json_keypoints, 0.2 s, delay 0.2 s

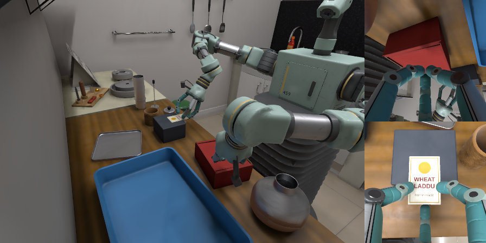R 505 -258 86, 57 -2 -82, -43 -86 -28, 41, tips 0 -29 146, 25 14 146, -25 14 147. L 569 104 130, -32 -47 -82, 95 -14 -29, 3, tips 0 10 147, 8 -5 147, -8 -5 147. Base. Camera 913 429 503, -44 -75 -50, -87 50 2
{"right": {"points": [436.7, -255.9, 184.1, 518.6, -231.5, 94.4, 492.0, -284.1, 76.9], "thumb": [0.0, -28.7, 146.4], "index": [24.8, 14.1, 146.1], "middle": [-25.1, 14.4, 146.5]}, "left": {"points": [607.2, 160.2, 228.9, 579.5, 102.0, 127.0, 557.7, 105.3, 133.6], "thumb": [0.0, 9.7, 146.8], "index": [8.0, -4.9, 146.9], "middle": [-8.2, -4.6, 146.7]}, "base": [0.0, 0.0, 0.000]}

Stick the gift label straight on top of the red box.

{"right": {"points": [446.8, -255.7, 181.8, 528.9, -230.9, 92.4, 502.3, -283.9, 74.6], "thumb": [0.0, -29.0, 146.5], "index": [25.1, 14.2, 146.2], "middle": [-25.5, 14.3, 146.2]}, "left": {"points": [607.2, 160.0, 228.9, 579.4, 101.9, 127.0, 557.7, 105.2, 133.6], "thumb": [0.0, 9.4, 146.8], "index": [8.2, -5.2, 147.0], "middle": [-7.8, -4.5, 146.9]}, "base": [-0.1, 0.0, 0.000]}
